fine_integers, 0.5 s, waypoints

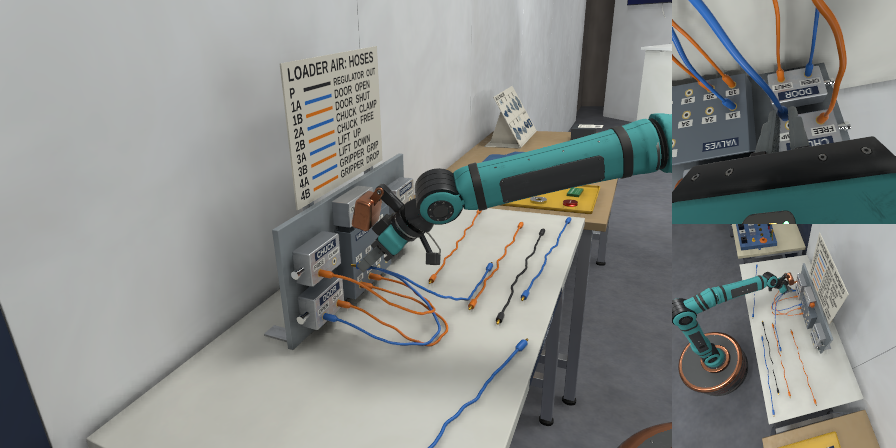R 723 392 170, 67 22 -71, -32 95 0, 13. Camera 63 1135 650, 66 -66 -36, -73 -68 -8
72292,39153,17041,-3782,23379,1572,1326

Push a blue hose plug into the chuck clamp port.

75007,40524,17313,-2659,23520,1096,42
